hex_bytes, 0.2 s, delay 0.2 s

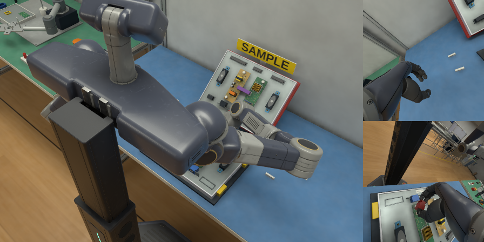R 109 1044 808, 0 100 0, -100 0 -10, 23, tips 15 30 124, 24 68 125, 7 67 125, -10 42 56, -22 42 51. L -207 1025 1199, 0 100 0, -45 0 -89, 30, tips 15 -25 125, 23 -69 125, 7 -69 126, -10 -40 66, -21 -39 59. Base. Camera 1978, 1 73 68, 100 -1 0

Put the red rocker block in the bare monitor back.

78C8BB8088057E7633EB9800800800800800800800800800800800800800800800800800800800800800B03800800800800800800800800800800800800800800800800800800
